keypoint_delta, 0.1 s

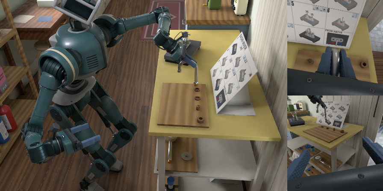R -242 769 797, 84 7 54, 54 -23 -81, 110. L 217 721 1209, 76 63 -16, -20 0 -98, 17. Base. Camera 952, -3 60 80, 100 5 0

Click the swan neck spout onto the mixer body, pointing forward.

R500500500500500500500500500 L501487559501501512496501479
